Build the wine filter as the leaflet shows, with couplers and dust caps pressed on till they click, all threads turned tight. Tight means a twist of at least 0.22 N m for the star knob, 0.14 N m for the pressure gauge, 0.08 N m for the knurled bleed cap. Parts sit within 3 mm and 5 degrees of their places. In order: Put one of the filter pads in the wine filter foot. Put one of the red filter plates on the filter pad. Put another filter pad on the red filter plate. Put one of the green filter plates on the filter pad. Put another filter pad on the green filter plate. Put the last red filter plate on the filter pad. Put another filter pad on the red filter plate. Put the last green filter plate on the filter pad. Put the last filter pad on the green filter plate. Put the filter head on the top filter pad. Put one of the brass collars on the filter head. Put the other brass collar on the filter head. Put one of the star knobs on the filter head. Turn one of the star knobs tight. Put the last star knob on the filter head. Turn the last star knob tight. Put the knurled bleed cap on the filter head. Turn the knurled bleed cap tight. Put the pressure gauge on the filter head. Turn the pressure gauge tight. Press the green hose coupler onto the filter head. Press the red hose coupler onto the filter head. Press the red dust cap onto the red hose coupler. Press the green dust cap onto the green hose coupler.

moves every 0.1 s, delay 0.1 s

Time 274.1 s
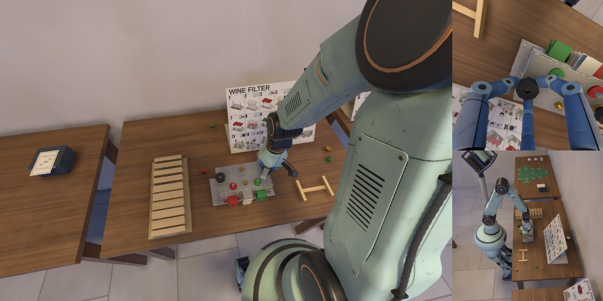C556 R539656331501600500400501505030t500477645i520512646m480512646e545516290 E490556

R500499500500558501500
R501499500500558500500
R500499500500558500500
R500499500500558501500
R501499500500559501500
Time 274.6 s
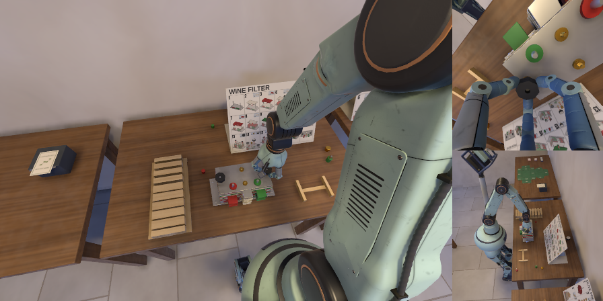C556 R539656331501600500460501592030t500477645i520512646m480512646e545516290 E490556

R500499500500558500500
R500499500500559500500
R500499500500559501500i482491491m516488491
R500499500500559501500
R500499500500558500500
